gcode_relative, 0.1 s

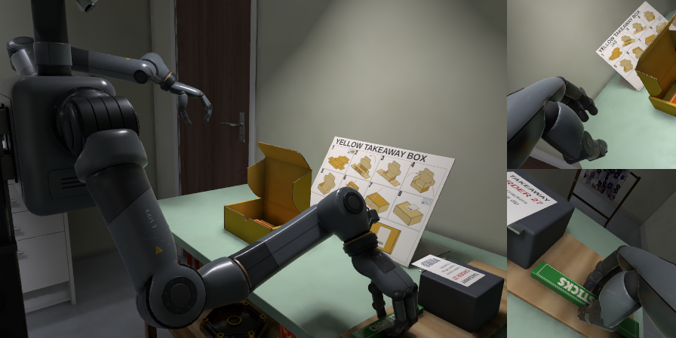R 485 -522 828, 11 0 -99, 1 -100 1, 20, tips 17 25 123, 25 62 125, 6 61 125, -14 61 121. L 513 270 1117, 19 -9 -98, -91 37 -20, 40, tips 17 -19 124, 26 -75 125, 6 -75 124, -15 -75 121. Base. Camera -109 -876 1261, 58 78 -23, 80 -60 2

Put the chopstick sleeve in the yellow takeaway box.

T1 G91 G1 X-1.2 Y1.0 Z8.0 A0.0 B0.0 C0.0 S6.0
T2 G91 G1 X0.0 Y0.0 Z0.0 A0.0 B0.0 C0.0 S39.9
